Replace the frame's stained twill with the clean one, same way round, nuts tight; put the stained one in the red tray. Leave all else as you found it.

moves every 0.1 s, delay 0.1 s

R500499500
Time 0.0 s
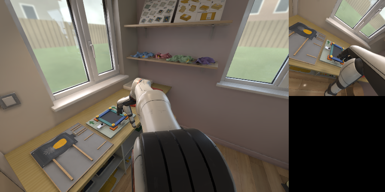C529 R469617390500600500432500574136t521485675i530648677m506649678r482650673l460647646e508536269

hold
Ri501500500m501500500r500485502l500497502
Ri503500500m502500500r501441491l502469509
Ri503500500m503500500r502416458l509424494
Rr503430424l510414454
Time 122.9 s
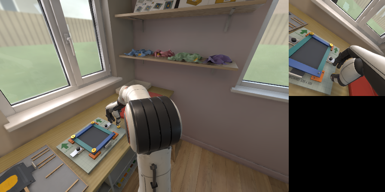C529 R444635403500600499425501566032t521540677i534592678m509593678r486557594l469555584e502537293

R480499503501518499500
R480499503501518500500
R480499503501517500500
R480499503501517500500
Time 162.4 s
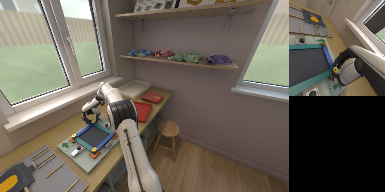C529 R401643413500600498400500496029t522541676i533592678m509592677r486557593l469554583e480558329

R500498499502534501500
R500498499502531501500
R500496499502526500500
R500489499502515500500
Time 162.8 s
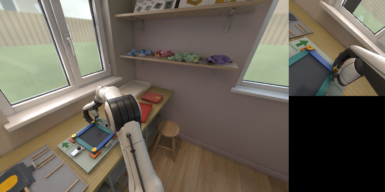C529 R401643414500600499408500540029t522541676i533592678m509592677r486557593l470555584e483551320

R497485501
R491489508
R486497512
R491504508
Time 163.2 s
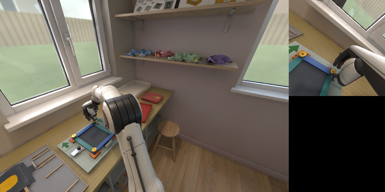C529 R398639416500600500415500552029t522541676i533592678m509592677r486557594l470555584e481551319

R498505503500500500500
R502502503
R502502506
R500502507t498500500
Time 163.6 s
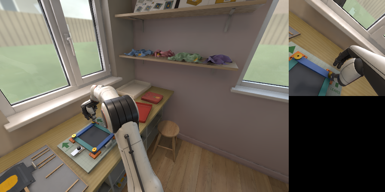C529 R396640418500600500415500552030t523541676i533592678m509592677r486557594l470555584e480552320

R497502506
R494502504t496501500
R493502501m500500501
R493503498t497504499
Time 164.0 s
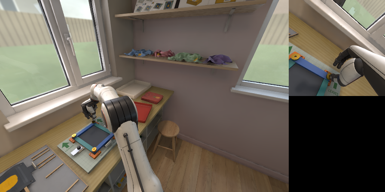C529 R395640421500600499415501552033t522538677i533592678m509592677r486557594l470555584e479554323

R494503495
R495503493t500507499
R498502491t503508499
R501502490t505508499
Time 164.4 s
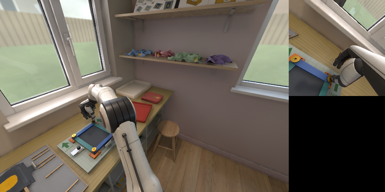C529 R392640419501600500415501552034t516537677i533592678m509592678r486557594l470555584e478554321

R504502491t507508499
R507502493t507505500
R509501497t506501500
R509501501t504498501
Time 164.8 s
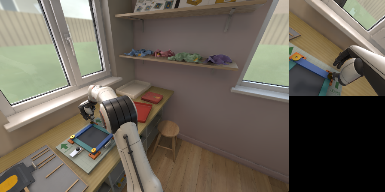C529 R394640416500600500414500552024t520547675i533592678m509592678r486557594l470555584e479552320

R508501503t503495501
R506501506t501493502
R503501507t499492502
R500501507t497493502
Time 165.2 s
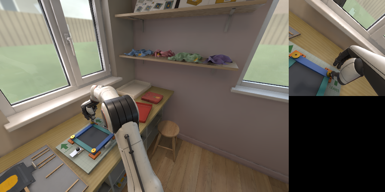C529 R396640418500600500415500552025t526546676i533592678m509592678r486557594l470555584e480552320

R497501506t495493501
R495502505t494495501
R494502501t494497500
R494502497t494500499
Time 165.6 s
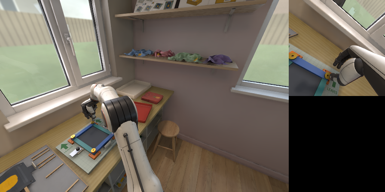C529 R395640421500600499415500552033t525538678i533592678m509592678r486557594l470555584e479554323

R495502496t494503499
R498502497t496505499
Rt498505499
Rt500506499
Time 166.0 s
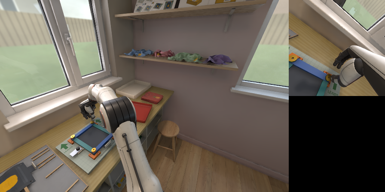C529 R393640420501600499415501552035t519536677i533592678m509592678r486557594l470555584e478554322

Rt500506499
Rt501507499
hold
Rt502507499
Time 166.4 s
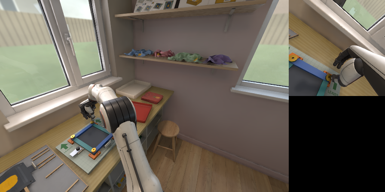C529 R393640420500600500415501552032t519539677i533592678m509592678r486557594l470555584e478554322

hold
Rt502506499
Rt503506499
hold
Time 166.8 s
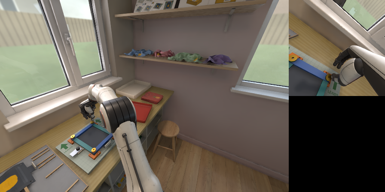C529 R393640420500600500415500552029t520542676i533592678m509592678r486557594l470555584e478554322

hold
Rt502503500
Rt502502500
Rt502501500
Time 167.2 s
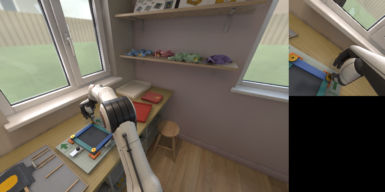C529 R393640420500600500415500552028t521543676i533592678m509592678r486557594l470555584e478554322

R500501499t501504500i501497500m500496500
R500498499i501492500m500490499
R501496499500502500500t500505500i500489500m500494499
R502496498501511500500t500504500i500495500m500494500
R503498496501520500500t500503500i500496500m500497500
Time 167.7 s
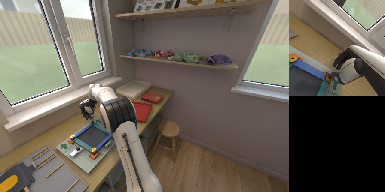C529 R393639420500600500416501555015t521547676i534583678m509584677r486557594l470555584e478553320

R503499495500523500500t500504500i500498500m500497500
R503498496500523500500t500501500
R503498496501523500500
R502499495501524500500t500502500i500499500m500499500
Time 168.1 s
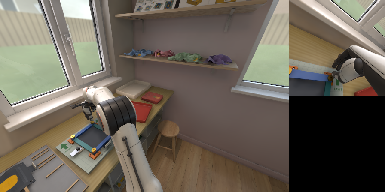C529 R394639418500600499440500580009t522551677i534581678m509581678r486557594l470555584e478550315

R502499496501524499500t501509498i499496499m500496499r500500498l501501498
R503499497501524499500t500502500i499500500m500500501r500500501l501500501
R503499496500526499500i500501500m500501500r500500501
R504499495500532499500
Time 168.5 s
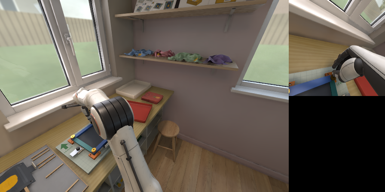C529 R395639417499600500473500596003t522555676i533579678m509580678r486557593l470556584e475549312

R504499495501537498500
R505499495501539498500
R505499495500540498500
R505500494500541498500
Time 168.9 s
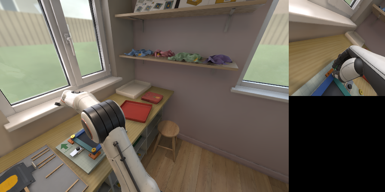C529 R397639415499600500528500596007t522553676i534580678m509581677r486557594l470555585e466555314

R505502494499539498500
R505503495499537499500
R504503496499530499500
R502502497499515499500
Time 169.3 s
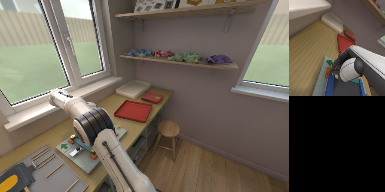C529 R399639413499600501572500569007t522553676i534581678m509581677r486557594l470555585e457565319

R501501498499504499500
hold
R501500499
hold
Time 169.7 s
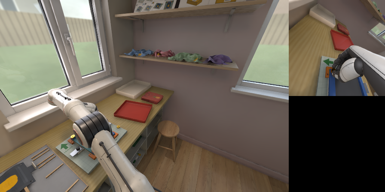C529 R399640412500600500581500559007t522553676i534581678m509581677r486557594l470555585e454571322

hold
hold
R502499499
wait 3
R501502500
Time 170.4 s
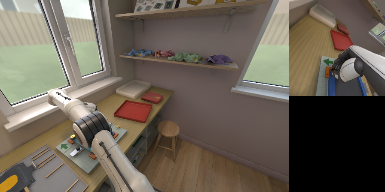C529 R399640412500600500581500559007t522553676i534581678m509581677r486557594l470555585e454570322

R501505500500497500500
R501505500500485500500m500500501
R500504499500472500500m500501502
R500504498500465501500
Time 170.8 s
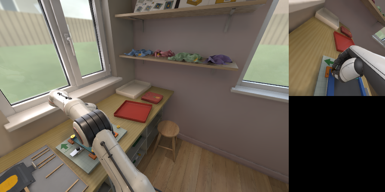C529 R399641413501600500566499575006t522553677i534581678m509578676r486557594l470555585e458563318

R501504498500462501500m500503503
R501504498500460501500t499499500m500504503
R501504498500460501500t498499500m501505503
R501504498500462501500m501506503
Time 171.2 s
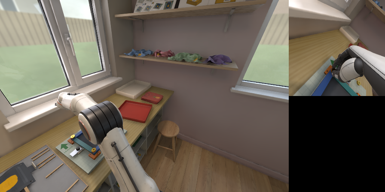C529 R399641413501600500520500598005t522553676i534581678m508577676r486557594l470555585e468553312

R501504498500466501500m501507504
R500504499500467502500m501508504
R501504499500472502500
R501504499500477502500m501509505
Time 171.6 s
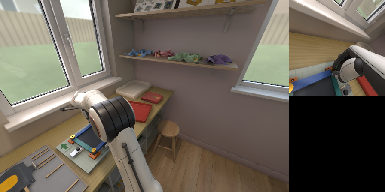C529 R399641413501600500465500594006t520552676i534581678m509577676r486557594l470555585e479547309

R501504499499478501500t501500500m501510505
R501504500499478501500m501510505
R501505500499478501500m501510505
R502505500499478501500m500511505
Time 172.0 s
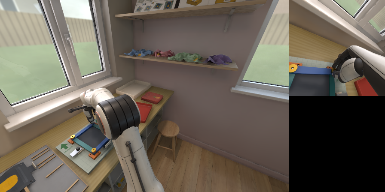C529 R399640413501600501439500579006t521552676i534581678m509578677r486557594l470555585e481546310

R502505500499478501500
R501505500499478501500m500512506
R501505500499478501500m501512506
R501505500499477501500m501513506
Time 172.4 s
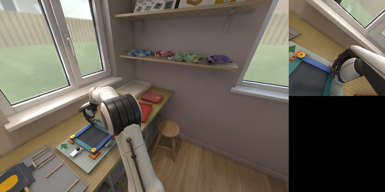C529 R399640413500600501414500551006t521552676i534581678m509579677r486557594l470555585e482549316

R501505500499473500500
R501506500499470500500m501513506
R501506501498468501500
R501506500498477501500m501513506
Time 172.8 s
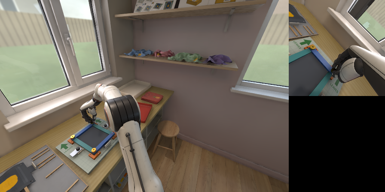C529 R399640413500600501401500510007t521552676i534581678m509580678r486557594l470555585e481555325

hold
hold
R501502500499500499500t500499500i500501500m501515505
R501498500t500493500i500507500m500522505
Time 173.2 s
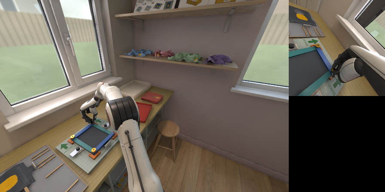C529 R399640413499600501400499502008t521552676i534581678m509582679r486557594l470555585e480557328

R500498500t500489500i500511500m500526503
R500498499m499506498
R500501497m500493496
R500504496m500489496
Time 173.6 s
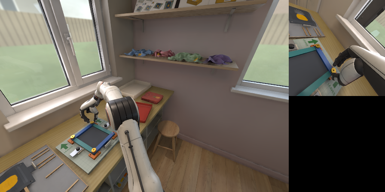C529 R399640412500600500400500502033t521542676i534591678m509599680r486557594l470555585e480557328

R500506497m500493498
R500505498500502500500
R501504499500514500500
R501501500500527500500
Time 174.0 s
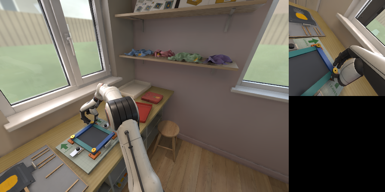C529 R399643412500600499401500511030t521541676i534592678m509592678r486557594l470555585e481556325

R501497499501533500500
R500497499502530500500
R500498499502525500500
R501499499501522500500
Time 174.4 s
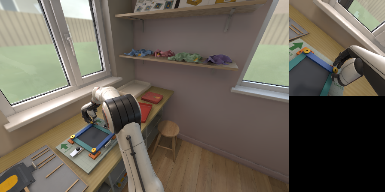C529 R399642412500600499413500549030t521541676i534592678m509592678r486557594l470555585e482550318

R500498499501522500500
R500498499501522500500
R500499499501521499500
R501498499501521499500
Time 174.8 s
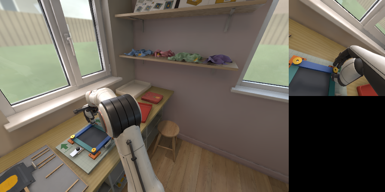C529 R399643412500600499437501578030t521541676i534592678m509592678r486557594l470555585e482547311

R500498499501521499500
R500498500501521499500
R500499500501521499500
R500499499501525499500
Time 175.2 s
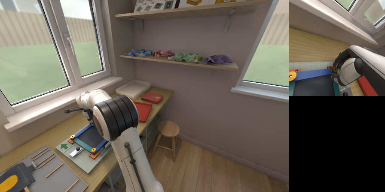C529 R399642412500600499461501592030t521541676i534592678m509592678r486557594l470555585e480546309

R500499500501530499500
R501498501501532499500
R501499501501534499500
R500499500500538499500
